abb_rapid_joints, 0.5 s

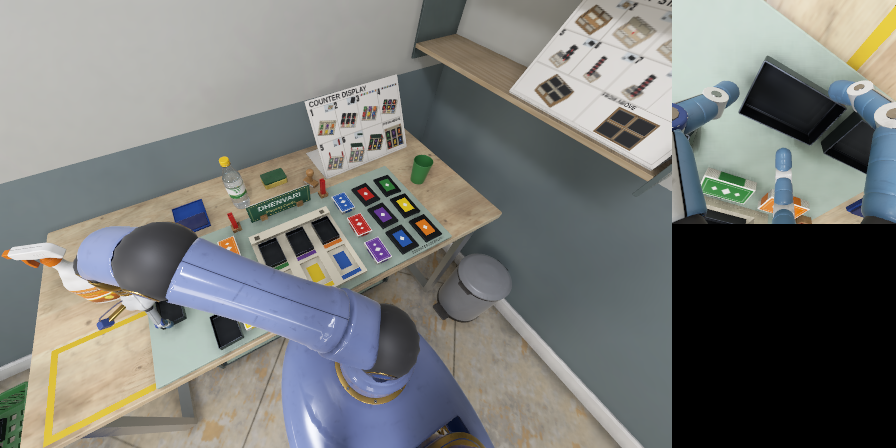R joints -52 55 -9 75 10 51 38, 444 412 56, -1 0 -100, 100 5 -1, 87, tips 0 -51 146, 45 26 147, -44 25 147. Torso joints 544. Base. Camera 5 117 779, 52 -28 -81, -47 -88 0
MoveAbsJ [-52.3,55.1,-9.0,75.5,9.9,50.8,38.1], vmax, fine, tool0;
g_MoveTo 86.6;
Set_thumb [0.0,-51.5,146.3];
Set_index [44.8,25.8,147.1];
Set_middle [-44.2,25.0,146.8];
Set_torso [544.2];
Set_base [0.0,0.0,0.0];

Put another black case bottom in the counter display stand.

MoveAbsJ [-52.6,56.8,-8.8,76.9,10.2,46.6,38.6], vmax, fine, tool0;
g_MoveTo 86.8;
Set_thumb [0.0,-51.3,146.3];
Set_index [45.0,26.0,147.2];
Set_middle [-44.3,25.0,146.8];
